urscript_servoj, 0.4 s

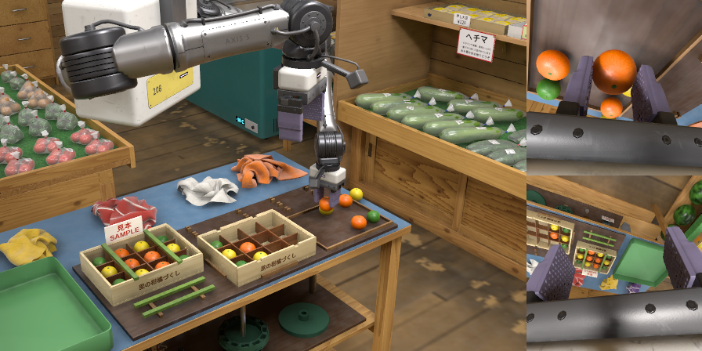R joints 117 51 -103 93 107 -97 42, 537 -313 608, 0 0 -100, 0 -100 0, 94. L joints 67 56 -121 101 59 -46 -43, 377 351 106, 1 0 -100, -97 24 -1, 42. Torso joints 564. Base. Camera 901 -1306 1019, -36 82 -44, 92 40 0
servoj([2.0404, 0.8840, -1.8030, 1.6268, 1.8713, -1.6896, 0.7263]) # right
rq_move(0) # right
servoj([1.1668, 0.9859, -2.1116, 1.7681, 1.0363, -0.7972, -0.7428]) # left
rq_move(141) # left
set_torso([0.564])
set_base([0.000, 0.000, 0.0000])

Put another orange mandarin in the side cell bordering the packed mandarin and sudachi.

servoj([1.0216, 0.9658, -2.0041, 2.0312, 0.7813, -0.9987, 0.0274]) # left
rq_move(147) # left
